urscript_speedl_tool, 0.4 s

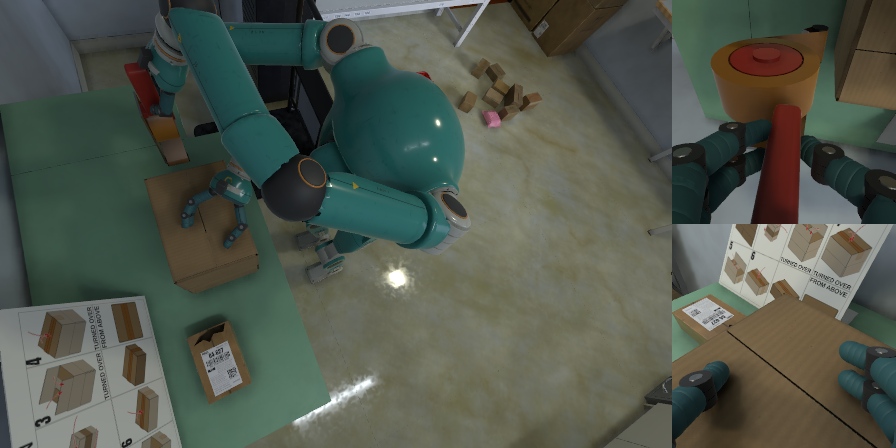R -142 720 222, -41 48 -78, -90 -9 42, 80, tips 0 -49 146, 12 48 147, -12 48 146. L -248 564 434, -47 88 -2, 38 18 -91, 16, tips 0 17 145, 12 -16 146, -12 -16 146. Base. Camera 931, 19 92 33, 98 -21 0

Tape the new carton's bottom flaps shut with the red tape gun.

speedl(in_tool([-0.003, 0.000, 0.000, 0.00, 0.00, 0.00]), a=5) # right
rq_move(93) # right
set_thumb([0.000, 0.000, 0.000]) # right
set_index([0.000, 0.000, 0.000]) # right
set_middle([0.000, 0.000, 0.000]) # right
speedl(in_tool([0.006, -0.001, 0.003, -0.02, 0.00, 0.02]), a=5) # left
rq_move(253) # left
set_thumb([0.000, 0.000, 0.000]) # left
set_index([0.000, 0.000, 0.000]) # left
set_middle([0.000, 0.000, 0.000]) # left
set_base([0.000, 0.000, 0.000])
